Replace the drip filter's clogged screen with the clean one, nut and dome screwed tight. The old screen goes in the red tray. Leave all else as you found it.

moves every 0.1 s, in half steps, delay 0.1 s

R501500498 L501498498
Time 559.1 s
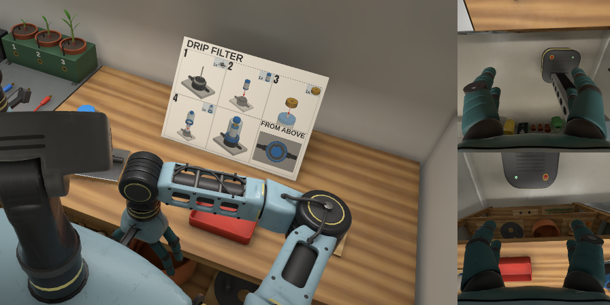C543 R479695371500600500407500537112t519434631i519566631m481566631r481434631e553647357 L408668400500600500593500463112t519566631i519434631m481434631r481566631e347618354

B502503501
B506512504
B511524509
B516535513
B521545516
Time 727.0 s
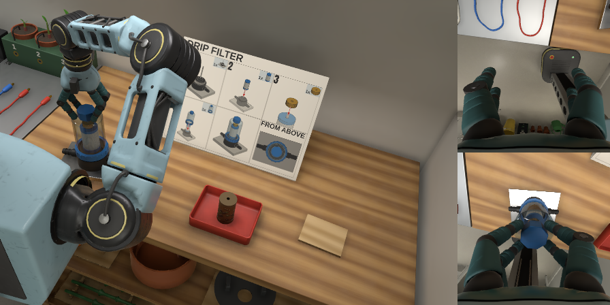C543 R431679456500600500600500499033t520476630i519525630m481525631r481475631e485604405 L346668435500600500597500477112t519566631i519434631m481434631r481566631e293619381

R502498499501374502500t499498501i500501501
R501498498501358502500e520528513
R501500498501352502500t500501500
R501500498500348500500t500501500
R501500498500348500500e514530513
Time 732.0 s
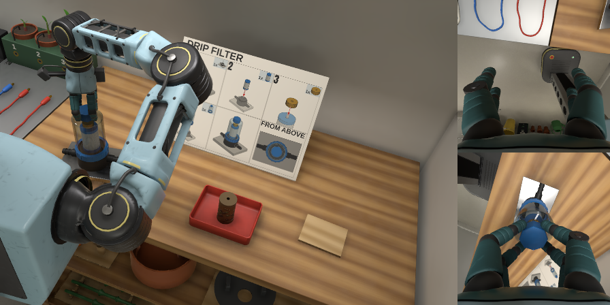C543 R431680456500600500480500598020t520482630i519518630m481517630r481482631e492615410 L346668435500600500597500477112t519566631i519434631m481434631r481566631e293619381

R501498496500650500500
R501498496501650502500e484470488
R501498496501650502500
R501498496501646502500e480468487
R501498496500634500500
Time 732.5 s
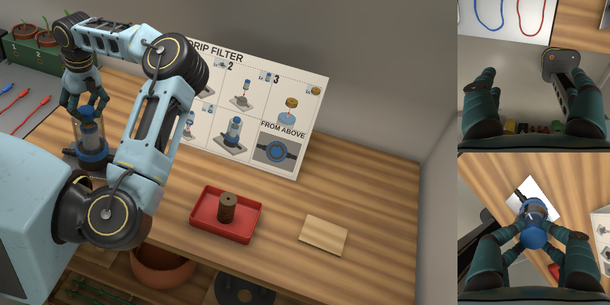C543 R431680456500600500580500560020t520482630i519518630m481517630r481482631e489609408 L346668435500600500597500477112t519566631i519434631m481434631r481566631e293619381

R501498496500614500500
R501498496500578500500
hold
hold
hold
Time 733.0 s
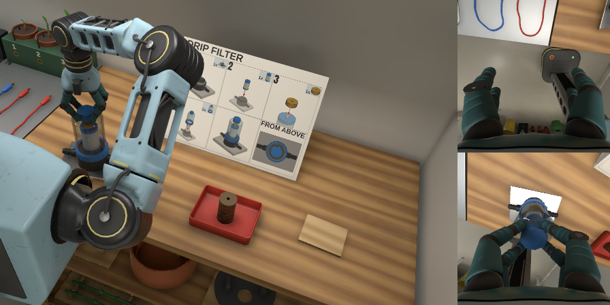C543 R431680456500600500600500507020t519482630i519518630m481518631r481483631e486605406 L346668435500600500597500477112t519566631i519434631m481434631r481566631e293619381

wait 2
Rt499521491i501468482m501466481r501532482
Rt500507498i500488496m500488496r500512496
Rt500499500i500501500m500501500r500499500
Rt500497500i500503500m500503500r500497500
Rt500496500i500505500m500504500r500495500
Rt500483500i500519500m500517500r500480500
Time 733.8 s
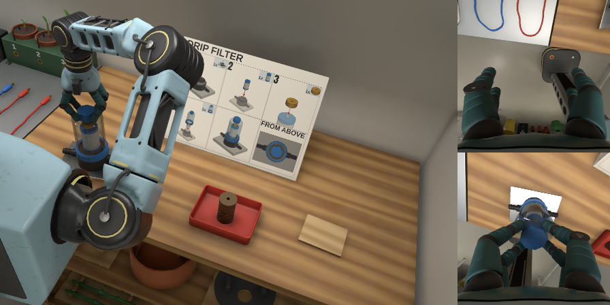C543 R431680456500600500600500505025t519479630i519520631m481522631r481481631e486605406 L346668435500600500597500477112t519566631i519434631m481434631r481566631e293619381

R501498498t500466499i500534498m500530499r500464498
Rt500471500i500533499m500528500r500467499
Rt500484500i500519499r500481499
Ri500506500r500494500
hold
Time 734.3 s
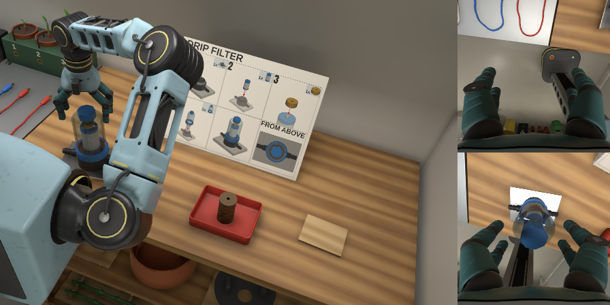C543 R431679456500600500600500502092t519446631i519554630m481551631r481446631e486605406 L346668435500600500597500477112t519566631i519434631m481434631r481566631e293619381

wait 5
R501498498
R501494498
R501486498
R503468495500498500500
R504452493500494500500
R506436486500488500500e507476479
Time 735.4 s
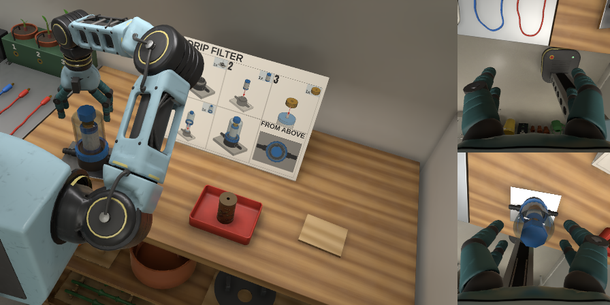C543 R431678456500600500600500503091t519446631i519554631m481553631r481446631e486605406 L346668435500600500597500477112t519566631i519434631m481434631r481566631e293619381

R510428476500480500500
R514426467500468500500
R517428458500460500500
R520432453500454500500
R521436450500452500500
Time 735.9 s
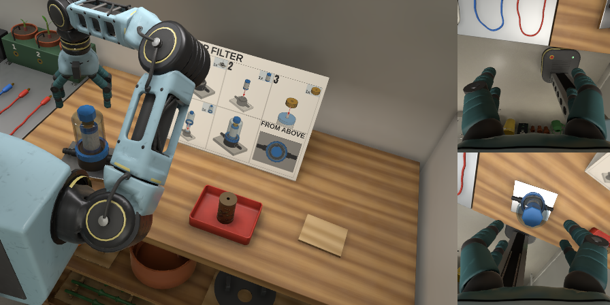C543 R432665452500600501598500518091t519446631i519554631m481553631r481446631e490600401 L346668435500600500597500477112t519566631i519434631m481434631r481566631e293619381

R518442453500454500500
R517452458499460498500
R514464467498470499500
R510474476498478499500e509492487
R506484486
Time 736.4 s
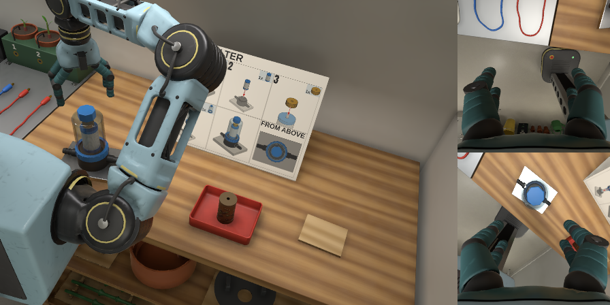C543 R436654443500600501589500545091t519446631i519554631m481553631r481446631e496597396 L346668435500600500597500477112t519566631i519434631m481434631r481566631e293619381

hold
hold
hold
hold
hold
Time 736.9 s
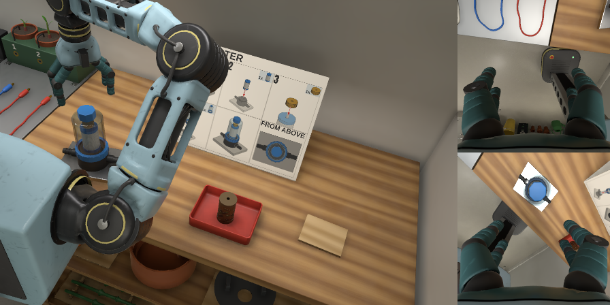C543 R436652442500600500587500550091t519446631i519554631m481553631r481446631e497596394 L346668435500600500597500477112t519566631i519434631m481434631r481566631e293619381

hold
hold
hold
hold
hold
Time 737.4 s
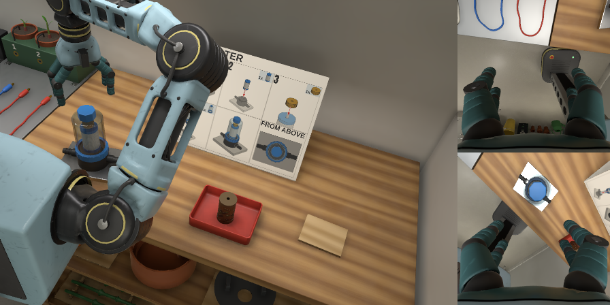C543 R436652442500600500587500550091t519446631i519554631m481553631r481446631e497596394 L346668435500600500597500477112t519566631i519434631m481434631r481566631e293619381

done
